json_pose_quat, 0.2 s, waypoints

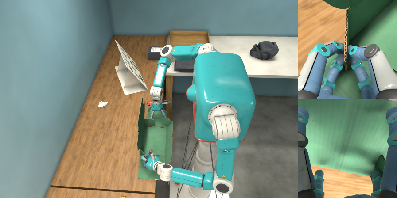R 341 -213 858, 0 0 -100, 53 85 0, 126, tips 0 -72 124, 73 0 123, 0 75 122, -73 0 123. L 392 140 862, 62 -68 -39, -36 -69 63, 0, tips 0 5 121, 9 0 121, 0 -8 122, -7 0 122. Base. Camera 249 984 2102, 9 -74 -67, -100 -8 -4
{"right": {"position": [0.341, -0.213, 0.858], "rotation": [0.002, -0.273, -0.962, -0.001], "gripper": 0.126, "thumb": [0.000, -0.072, 0.124], "index": [0.073, 0.000, 0.123], "middle": [0.000, 0.075, 0.122], "ring": [-0.073, 0.000, 0.123]}, "left": {"position": [0.392, 0.140, 0.862], "rotation": [0.393, 0.833, -0.036, 0.387], "gripper": 0.000, "thumb": [0.000, 0.005, 0.121], "index": [0.009, 0.000, 0.121], "middle": [0.000, -0.008, 0.122], "ring": [-0.007, 0.000, 0.122]}, "base": [0.000, 0.000, 0.000]}

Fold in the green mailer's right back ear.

{"right": {"position": [0.340, -0.197, 0.858], "rotation": [0.001, -0.268, -0.963, 0.000], "index": [0.072, 0.000, 0.123], "middle": [0.000, 0.078, 0.121]}, "left": {"position": [0.391, 0.142, 0.859], "rotation": [0.390, 0.837, -0.036, 0.381], "thumb": [0.000, -0.017, 0.103], "index": [-0.023, 0.000, 0.094], "middle": [0.000, 0.024, 0.093], "ring": [0.026, 0.000, 0.091]}}
